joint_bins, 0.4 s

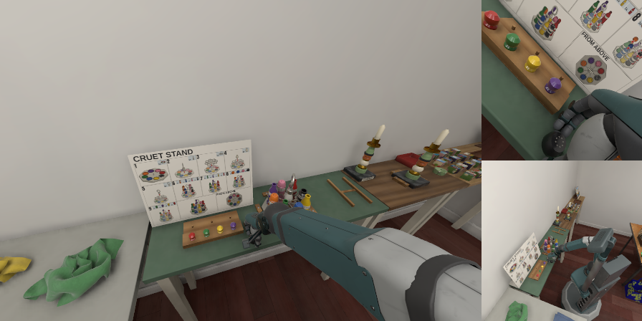R joints -48 -2 129 22 0, 332 325 18, -7 -8 -99, 67 74 -11, 40, tips 15 19 125, 24 75 125, 7 74 126. Torso joints 399. Base. Camera 19 214 571, 74 38 -55, 46 -89 0

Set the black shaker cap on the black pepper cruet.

128 128 128 128 128 69 128 135 128 128 122 128 128 121 128 128 128 128 128
